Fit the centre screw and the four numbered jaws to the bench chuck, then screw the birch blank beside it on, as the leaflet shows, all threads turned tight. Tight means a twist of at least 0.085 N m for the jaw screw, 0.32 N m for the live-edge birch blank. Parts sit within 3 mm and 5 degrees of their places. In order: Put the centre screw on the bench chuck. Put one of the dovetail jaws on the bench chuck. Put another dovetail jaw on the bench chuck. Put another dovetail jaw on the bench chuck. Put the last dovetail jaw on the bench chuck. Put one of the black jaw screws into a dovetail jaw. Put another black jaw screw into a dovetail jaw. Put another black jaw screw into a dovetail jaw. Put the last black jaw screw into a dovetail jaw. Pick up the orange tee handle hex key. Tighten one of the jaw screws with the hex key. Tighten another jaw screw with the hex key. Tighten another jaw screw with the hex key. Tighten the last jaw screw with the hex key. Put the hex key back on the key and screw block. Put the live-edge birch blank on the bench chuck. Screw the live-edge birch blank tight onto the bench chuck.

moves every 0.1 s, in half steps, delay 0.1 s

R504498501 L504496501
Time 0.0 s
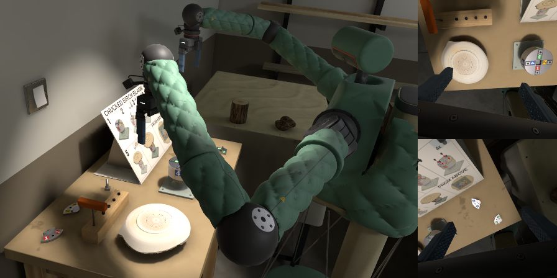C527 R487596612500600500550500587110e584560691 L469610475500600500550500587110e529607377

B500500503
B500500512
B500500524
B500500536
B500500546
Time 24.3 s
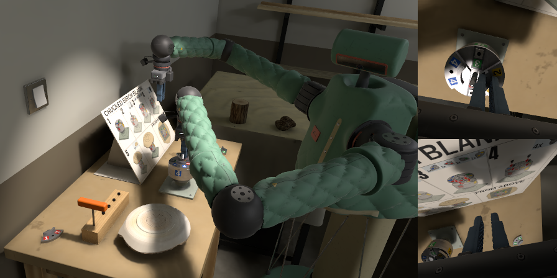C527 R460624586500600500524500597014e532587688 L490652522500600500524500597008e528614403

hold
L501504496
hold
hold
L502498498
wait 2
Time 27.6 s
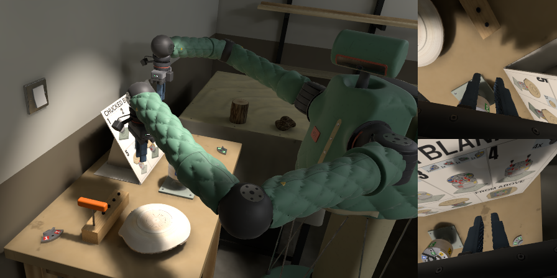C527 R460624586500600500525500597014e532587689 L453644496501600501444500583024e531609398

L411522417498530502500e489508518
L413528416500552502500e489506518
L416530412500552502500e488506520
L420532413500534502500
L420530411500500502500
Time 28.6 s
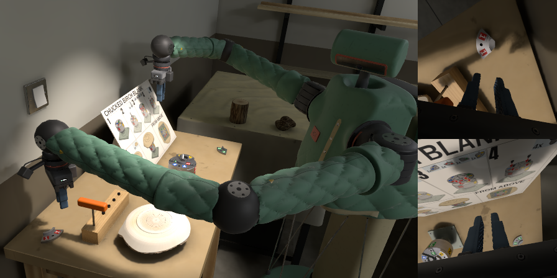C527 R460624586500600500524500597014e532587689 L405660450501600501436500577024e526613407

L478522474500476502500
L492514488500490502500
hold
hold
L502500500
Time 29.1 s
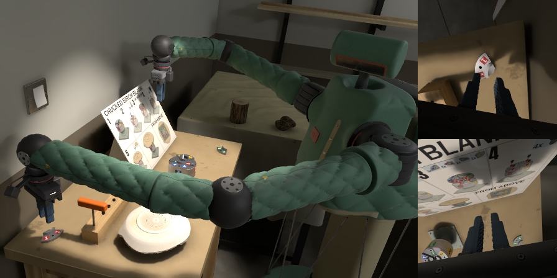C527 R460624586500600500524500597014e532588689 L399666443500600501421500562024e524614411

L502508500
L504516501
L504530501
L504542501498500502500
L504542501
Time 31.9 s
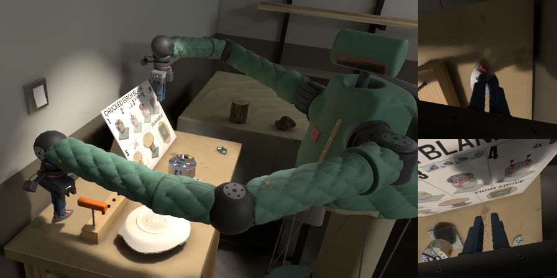C527 R460624586500600500525500597014e533587689 L406666454500600500418500558008e525616407

L589456571500486498500
L593456569502488498500
L592458565502488498500e509496485
L592460565500488498500
L594458565500488498500
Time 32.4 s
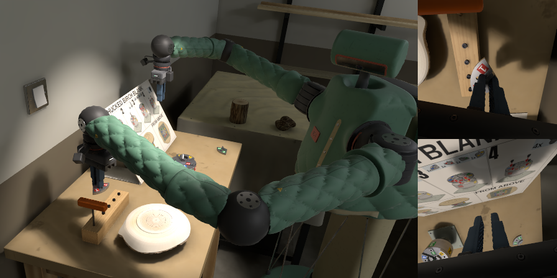C527 R460624586500600500525500597014e532587689 L429655474499600500412499547008e531613398

L596460566500488498500
L596458566500488498500e497496504
L596456568502486500500e495488507
L596456566502486500500e495488507
L594458565500488498500e489490516
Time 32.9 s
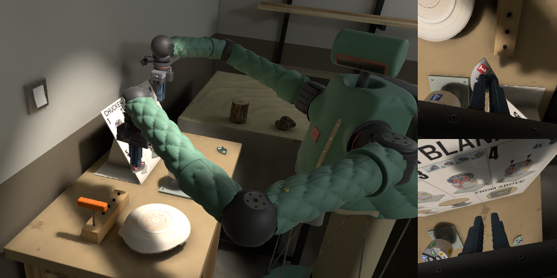C527 R460624586500600500524500597014e532587689 L455644492499600500407499536008e533610394

L596462566500488498500e491458515
L599472562500488498500e494450511
L600486554500490498500e494480509
L594510541502492498500e495512507
L588530532e498522502
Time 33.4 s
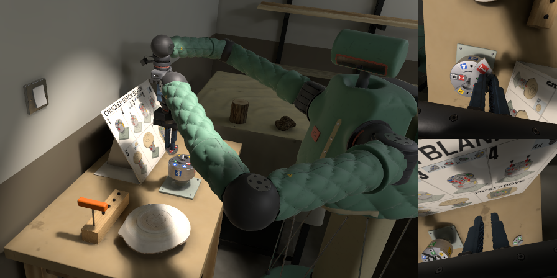C527 R460624586500600500524500597014e532587689 L481637509500600500403500526008e532601396

L565538522500496498500e495526505
Re491504492 L544538514
L521528506
L510520500
L504504499
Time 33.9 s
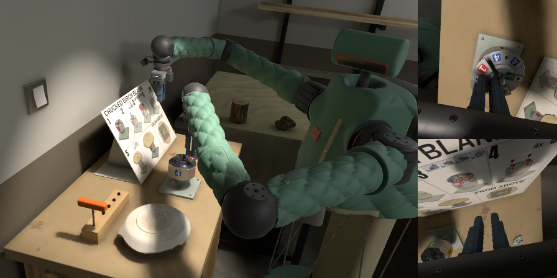C527 R460625586501600500525500597014e532587688 L496647515500600500403500523008e532607396

hold
L502496498
hold
hold
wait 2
L502496500
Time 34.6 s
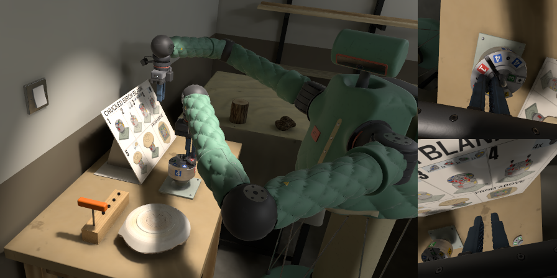C527 R460624586500600500524500597014e532587688 L496648515501600500403501523008e532608396

hold
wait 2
L500502498500498502500
L500508498
L498514500e498506502
L496516499502498500500e497508506
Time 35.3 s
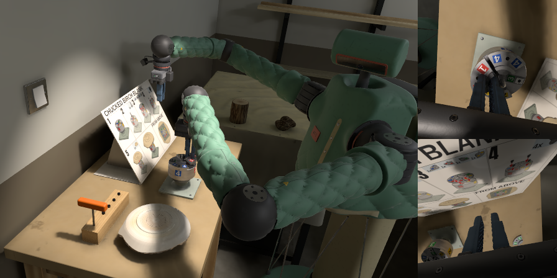C527 R460624586500600500524500597014e532587688 L496649515500600500402500522008e532608396

Re489506492 L498516500e497516504
L500514498500498500500
L502506498
L504504499
L502502498
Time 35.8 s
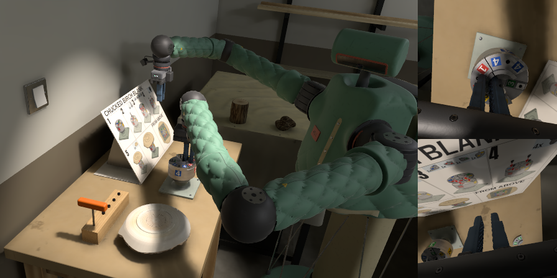C527 R460624586500600500524500597014e532587688 L495653516500600500402500521008e532610396

hold
hold
L502498498500500500500
hold
hold
hold
L502496498
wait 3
L502498498500500500510
L502500498500500500506
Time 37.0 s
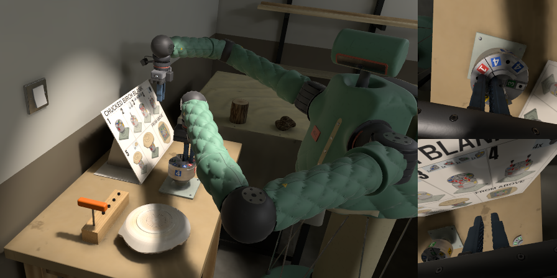C527 R460624586500600500524500597014e532587688 L495653516500600500402500521008e532610396

hold
hold
hold
hold
hold
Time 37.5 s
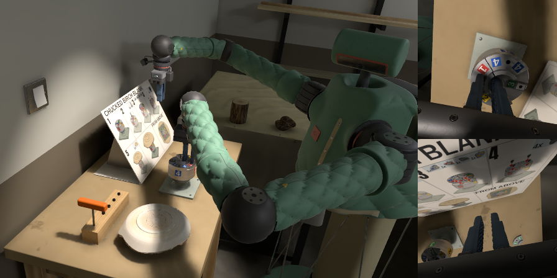C527 R460624586500600500524500597014e532587688 L495653515500600500402500521014e532610396

hold
L502498498
L502492498
L502482498
L504468501
L507458505500506500503
L515456521500522500500
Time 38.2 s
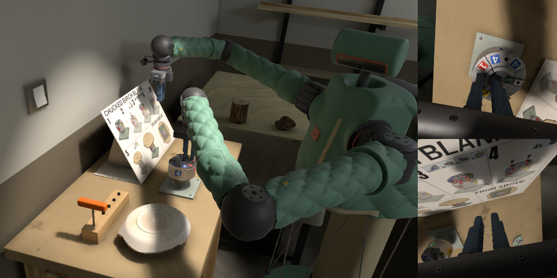C527 R460624586500600500524500597014e532587688 L495649516500600500402500521014e532608396

L525460543500538502508
L536476569500558500500
L546488587500576500503
L552500598500586500500e456506586
L553506603500590500500e457506592
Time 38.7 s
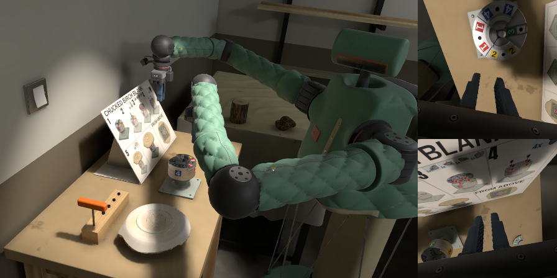C527 R460624587500600500525500597014e532587689 L503642533499600500426500568025e525605408

L554514599500590500500
L555520601500592500500
L555524603500592500500
L552526598500588500500
L552530598502586500500
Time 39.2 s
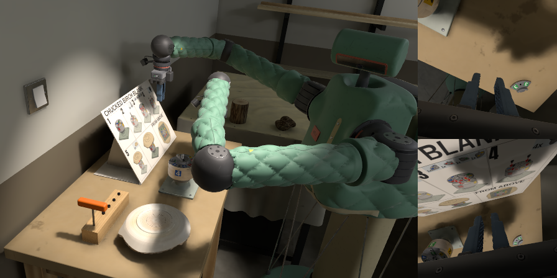C527 R460624586500600500524500597014e532587688 L517648562500600499504501600025e515607435

L552536598502586500500
L549542592500582500500
L546546583500576500500e492524590
L535542567502560500500
L526536547502544500500
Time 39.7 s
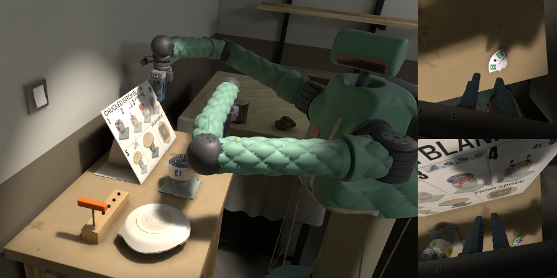C527 R460624587500600500524500597014e532587688 L530660587500600500573500569025e510613462

L516526525500526500500
L507514507500510502500
L504506501
L504500499502500500500
hold
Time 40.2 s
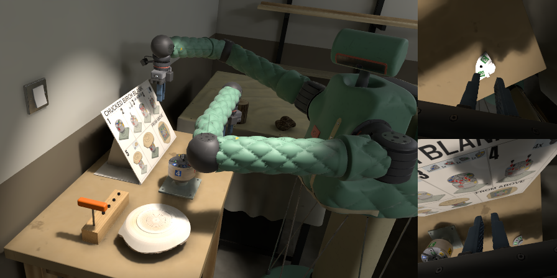C527 R460624586500600500524500597014e531587688 L533666593499600500583501556025e510616469

hold
L502506500
L502516500
L502530500
L502542500498498498500
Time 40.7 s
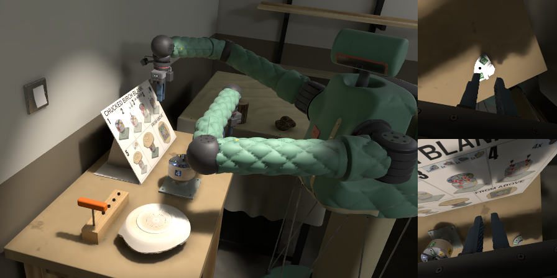C527 R460624586500600500525500597014e532587688 L533668593499600500583500556025e510618469

L504542499
L504536499500500500500
L502526498
L502512498
L502504498
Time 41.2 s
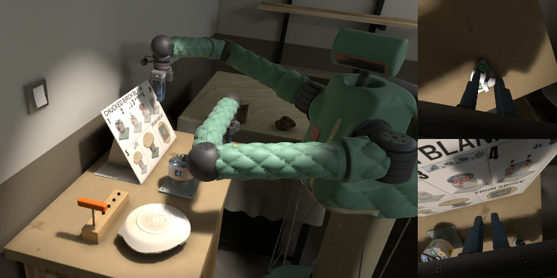C527 R460624586500600500524500597014e532587688 L533679593500600500583500556025e511624470

hold
L502498498500500500475
hold
hold
hold
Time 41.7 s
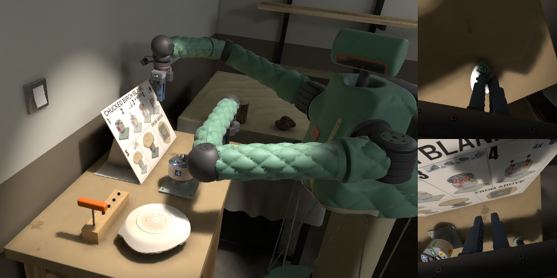C527 R460624586500600500524500597014e532587688 L533679593500600500583500556008e511624470

hold
hold
L502492498
L502484498
L499472494
L494462489
